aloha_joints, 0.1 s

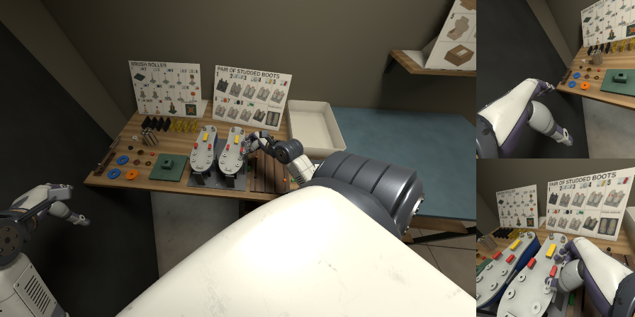R joints -26 18 24 129 35 -51 51, 433 -344 139, 51 52 -68, 73 -69 2, 25, tips 15 19 125, 15 75 125, 6 43 74, -10 41 65, -21 39 59. L joints 19 18 -10 135 12 -102 28, 497 198 253, 18 -9 -98, -98 -8 -18, 96, tips 15 12 123, 21 -106 124, 4 -106 125, -13 -107 122, -28 -104 102. Torso joints 818. Base. Head -40 54. Camera 106 -46 672, 45 -37 -81, -64 -77 0
[0.327, 0.315, -0.175, 2.352, 0.212, -1.782, 0.480, 1.00, 0.015, 0.012, 0.123, 0.021, -0.106, 0.124, 0.004, -0.106, 0.125, -0.013, -0.107, 0.122, -0.028, -0.104, 0.102, -0.454, 0.312, 0.426, 2.254, 0.607, -0.896, 0.898, 0.26, 0.015, 0.019, 0.125, 0.015, 0.075, 0.125, 0.006, 0.043, 0.074, -0.010, 0.041, 0.065, -0.021, 0.039, 0.059, 0.818, 0.000, 0.000, 0.000, -0.689, 0.948]

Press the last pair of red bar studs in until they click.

[0.327, 0.316, -0.174, 2.352, 0.213, -1.781, 0.480, 1.00, 0.015, 0.012, 0.123, 0.021, -0.106, 0.124, 0.004, -0.106, 0.125, -0.013, -0.107, 0.122, -0.028, -0.104, 0.102, -0.444, 0.428, 0.416, 2.239, 0.701, -0.938, 0.849, 0.26, 0.015, 0.019, 0.125, 0.015, 0.075, 0.126, 0.006, 0.043, 0.074, -0.010, 0.040, 0.066, -0.021, 0.039, 0.060, 0.818, 0.000, 0.000, 0.000, -0.689, 0.948]
